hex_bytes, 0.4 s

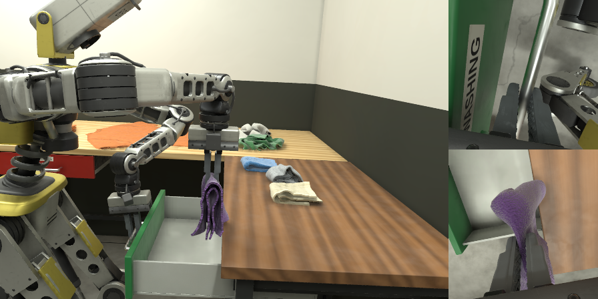R -17 255 804, 0 100 0, 100 0 1, 8. L -235 481 966, 13 99 0, -99 13 0, 12. Base. Camera 1184, 1 22 97, 100 -5 0

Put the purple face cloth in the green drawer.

800800800800800800F468088977F0790800800FFF800800800
